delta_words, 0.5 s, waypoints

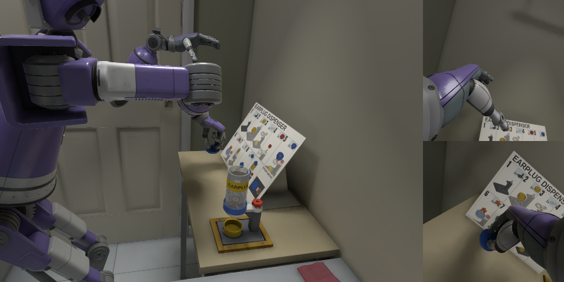R 30 428 933, 1 100 1, 94 -1 34, 13, tips 15 33 124, 24 60 125, 6 60 125, -10 42 56. L -17 80 1060, 70 41 -58, -71 52 -48, 96, tips 15 12 123, 21 -106 124, 4 -106 125, -13 -107 122. Base. Camera 532, 2 40 92, 100 -6 0

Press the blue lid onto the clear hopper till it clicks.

R right 19 up 58 near 115 cw 11 close 13t501514496i499493498m500494498r499502499 L tipaway 0
